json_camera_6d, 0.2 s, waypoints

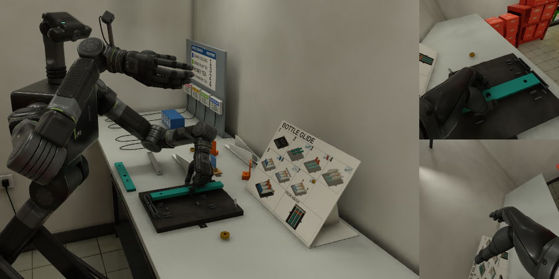R -75 -192 1015, 90 -3 44, 42 40 -81, 96, tips 15 -12 123, 21 106 124, 4 106 125, -13 107 122, -28 104 102. L -75 175 1442, -44 89 15, -38 -34 86, 17, tips 15 -25 124, 15 -68 125, 7 -45 62, -10 -42 56, -22 -41 51. Base. Camera 721, 2 -94 -35
{"right": {"position": [-0.075, -0.192, 1.015], "rotation": [0.150, -0.916, -0.372, 0.419, 0.400, -0.815], "gripper": 0.096, "thumb": [0.015, -0.012, 0.123], "index": [0.021, 0.106, 0.124], "middle": [0.004, 0.106, 0.125], "ring": [-0.013, 0.107, 0.122], "little": [-0.028, 0.104, 0.102]}, "left": {"position": [-0.075, 0.175, 1.442], "rotation": [-0.814, -0.318, -0.485, -0.381, -0.337, 0.861], "gripper": 0.017, "thumb": [0.015, -0.025, 0.124], "index": [0.015, -0.068, 0.125], "middle": [0.007, -0.045, 0.062], "ring": [-0.010, -0.042, 0.056], "little": [-0.022, -0.041, 0.051]}, "base": [0.000, 0.000, 0.000]}

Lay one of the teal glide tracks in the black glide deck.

{"right": {"position": [-0.075, -0.192, 1.015], "rotation": [0.147, -0.917, -0.371, 0.420, 0.397, -0.816], "gripper": 0.096, "thumb": [0.015, -0.012, 0.123], "index": [0.021, 0.106, 0.124], "middle": [0.004, 0.106, 0.125], "ring": [-0.013, 0.107, 0.122], "little": [-0.028, 0.104, 0.102]}, "left": {"position": [-0.075, 0.183, 1.445], "rotation": [-0.811, -0.320, -0.490, -0.381, -0.346, 0.857], "gripper": 0.001, "thumb": [0.017, -0.046, 0.118], "index": [0.018, -0.047, 0.119], "middle": [0.007, -0.044, 0.063], "ring": [-0.010, -0.042, 0.057], "little": [-0.021, -0.040, 0.052]}, "base": [0.000, 0.000, 0.000]}
